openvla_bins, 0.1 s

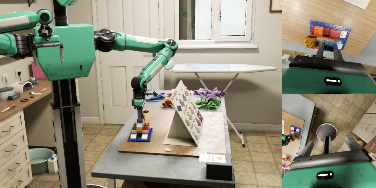R -435 -152 1539, 3 96 27, -92 13 -36, 110. L -4 140 1886, 3 96 27, -14 27 -95, 31. Base. Camera 1604, -3 -96 -27

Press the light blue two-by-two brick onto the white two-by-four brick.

128 128 128 128 128 128 255 128 129 129 128 128 128 49 128 128 128
